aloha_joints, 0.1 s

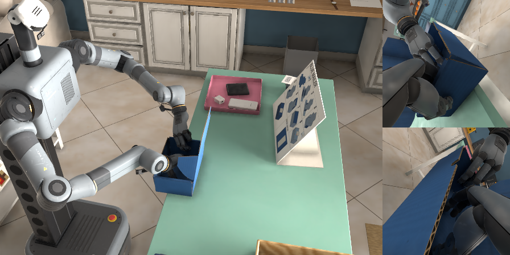R joints 44 43 -65 101 58 -35 -35, 576 4 800, 43 7 -90, -1 100 7, 65, tips 13 6 123, 27 88 124, 6 88 124, -13 41 66. L joints 19 56 -34 113 72 -45 -59, 561 160 828, 46 -5 -88, -5 100 -8, 11, tips 17 -43 120, 26 -72 124, 6 -70 124, -13 -42 58. Torso joints 633. Base. Camera 914 -1075 1985, -20 74 -64, 97 25 -2
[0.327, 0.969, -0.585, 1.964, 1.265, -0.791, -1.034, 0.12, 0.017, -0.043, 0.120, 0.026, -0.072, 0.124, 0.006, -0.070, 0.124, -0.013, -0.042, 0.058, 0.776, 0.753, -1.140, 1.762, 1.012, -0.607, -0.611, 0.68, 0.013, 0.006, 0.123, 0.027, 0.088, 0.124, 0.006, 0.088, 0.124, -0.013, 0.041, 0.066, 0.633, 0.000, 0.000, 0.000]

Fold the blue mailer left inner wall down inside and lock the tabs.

[0.332, 0.978, -0.585, 1.953, 1.279, -0.788, -1.042, 0.00, 0.020, -0.056, 0.114, 0.025, -0.061, 0.122, 0.006, -0.054, 0.118, -0.013, -0.042, 0.057, 0.777, 0.735, -1.163, 1.715, 1.045, -0.596, -0.651, 0.67, 0.016, 0.007, 0.124, 0.027, 0.087, 0.125, 0.006, 0.088, 0.125, -0.013, 0.041, 0.065, 0.632, 0.000, 0.000, 0.001]
